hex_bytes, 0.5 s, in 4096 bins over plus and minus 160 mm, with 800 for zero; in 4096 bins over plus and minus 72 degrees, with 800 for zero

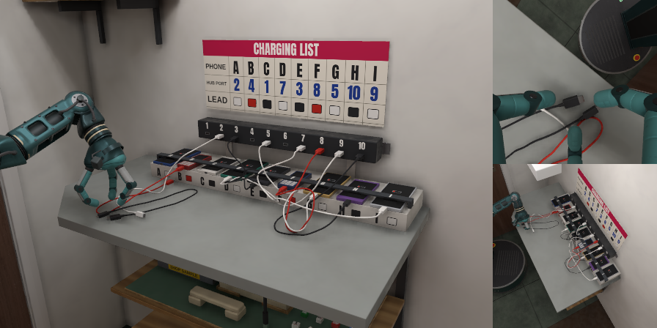R -350 440 1015, -1 99 -12, -91 4 40, 50, tips 0 -34 140, 29 17 139, -28 16 139. Base. Camera 491, -1 33 95, 100 3 0

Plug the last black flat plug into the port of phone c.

7D48808046A5674BADCFD80085C7FD7927BB7FC8777C27FE800800800
